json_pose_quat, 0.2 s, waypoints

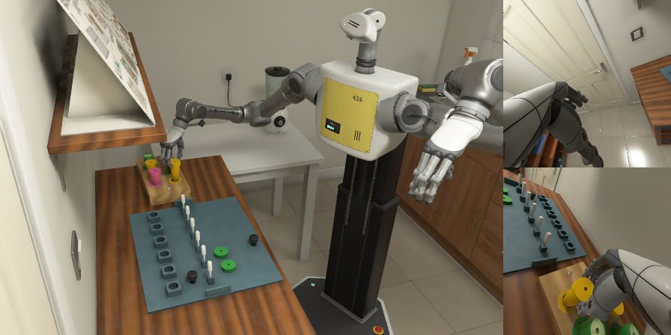R 441 -602 999, 1 -1 -100, 98 18 1, 41, tips 14 21 134, 26 79 135, 7 78 135, -11 47 60. L 510 483 1426, 0 0 -100, -100 0 0, 104, tips 9 10 133, 25 -112 135, 7 -113 135, -11 -113 131. Base. Camera 1328 794 1901, -60 -63 -49, -73 68 2
{"right": {"position": [0.441, -0.602, 0.999], "rotation": [0.006, 0.641, 0.767, 0.001], "gripper": 0.041, "thumb": [0.014, 0.021, 0.134], "index": [0.026, 0.079, 0.135], "middle": [0.007, 0.078, 0.135], "ring": [-0.011, 0.047, 0.060]}, "left": {"position": [0.510, 0.483, 1.426], "rotation": [0.001, 0.707, -0.707, 0.000], "gripper": 0.104, "thumb": [0.009, 0.010, 0.133], "index": [0.025, -0.112, 0.135], "middle": [0.007, -0.113, 0.135], "ring": [-0.011, -0.113, 0.131]}, "base": [0.000, 0.000, 0.000]}

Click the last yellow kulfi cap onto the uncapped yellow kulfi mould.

{"right": {"position": [0.441, -0.603, 0.988], "rotation": [0.009, 0.641, 0.767, 0.005], "gripper": 0.026, "thumb": [0.017, 0.048, 0.127], "index": [0.024, 0.066, 0.132], "middle": [0.006, 0.067, 0.131]}}
